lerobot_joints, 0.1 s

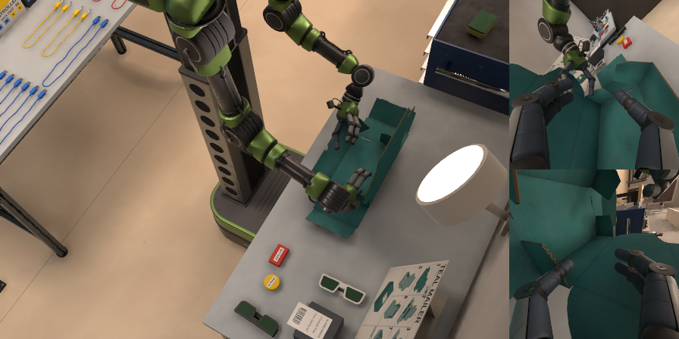R joints 7 3 79 22 -82 -96, 481 -108 119, 8 88 -47, 3 47 88, 60, tips 0 -39 146, 12 38 147, -12 38 147. L joints -5 -15 88 51 -81 -59, 368 -14 148, 34 -93 -15, -57 -8 -82, 60, tips 0 39 146, 12 -38 147, -12 -38 147. Torso joints 807. Base. Camera 821 -953 1832, -34 37 -86, 85 51 -12
{"right_j1.pos": 7.4, "right_j2.pos": 2.7, "right_j3.pos": 78.6, "right_j4.pos": 21.9, "right_j5.pos": -82.2, "right_j6.pos": -95.6, "right_grip.pos": 47, "right_thumb_x.pos": 0.0, "right_thumb_y.pos": -39.1, "right_thumb_z.pos": 145.8, "right_index_x.pos": 11.5, "right_index_y.pos": 37.6, "right_index_z.pos": 146.7, "right_middle_x.pos": -11.5, "right_middle_y.pos": 37.6, "right_middle_z.pos": 146.7, "left_j1.pos": -5.0, "left_j2.pos": -15.4, "left_j3.pos": 88.1, "left_j4.pos": 50.8, "left_j5.pos": -81.2, "left_j6.pos": -58.7, "left_grip.pos": 48, "left_thumb_x.pos": 0.0, "left_thumb_y.pos": 39.4, "left_thumb_z.pos": 145.9, "left_index_x.pos": 11.5, "left_index_y.pos": -37.7, "left_index_z.pos": 146.5, "left_middle_x.pos": -11.5, "left_middle_y.pos": -37.7, "left_middle_z.pos": 146.5, "t1.pos": 807.4, "forward.pos": 0.0, "left.pos": 0.0, "turn_left.pos": 0.0}

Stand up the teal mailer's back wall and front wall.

{"right_j1.pos": 7.4, "right_j2.pos": 2.9, "right_j3.pos": 77.8, "right_j4.pos": 22.3, "right_j5.pos": -81.7, "right_j6.pos": -96.0, "right_grip.pos": 53, "right_thumb_x.pos": 0.0, "right_thumb_y.pos": -47.1, "right_thumb_z.pos": 145.8, "right_index_x.pos": 11.5, "right_index_y.pos": 37.4, "right_index_z.pos": 147.2, "right_middle_x.pos": -11.5, "right_middle_y.pos": 37.4, "right_middle_z.pos": 147.2, "left_j1.pos": 2.7, "left_j2.pos": -14.2, "left_j3.pos": 83.2, "left_j4.pos": 55.4, "left_j5.pos": -87.2, "left_j6.pos": -56.5, "left_grip.pos": 48, "left_thumb_x.pos": 0.0, "left_thumb_y.pos": 39.1, "left_thumb_z.pos": 145.9, "left_index_x.pos": 11.5, "left_index_y.pos": -37.6, "left_index_z.pos": 146.9, "left_middle_x.pos": -11.5, "left_middle_y.pos": -37.6, "left_middle_z.pos": 146.9, "t1.pos": 807.2, "forward.pos": -0.1, "left.pos": -0.2, "turn_left.pos": 0.0}
